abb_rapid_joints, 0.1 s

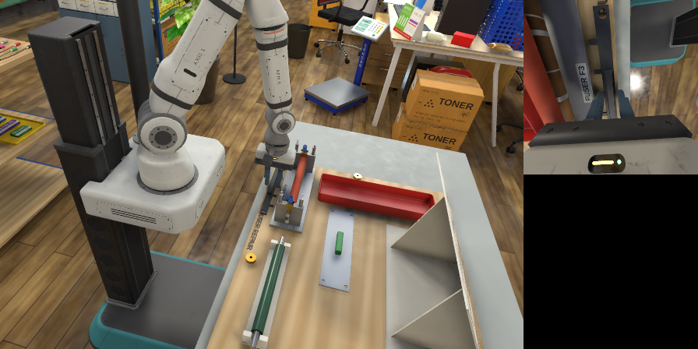R joints -27 24 145 -1 11 -61, 334 141 28, 1 0 -100, -100 2 -1, 25. Torso joints 484. Base. Camera 439 -695 733, -13 77 -63, 97 23 7
MoveAbsJ [-27.2,23.5,144.7,-0.5,11.4,-61.3], vmax, fine, tool0;
g_MoveTo 24.7;
Set_torso [484.0];
Set_base [0.0,0.0,0.0];

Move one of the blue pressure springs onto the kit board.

MoveAbsJ [-27.2,23.2,144.8,-0.5,11.7,-61.3], vmax, fine, tool0;
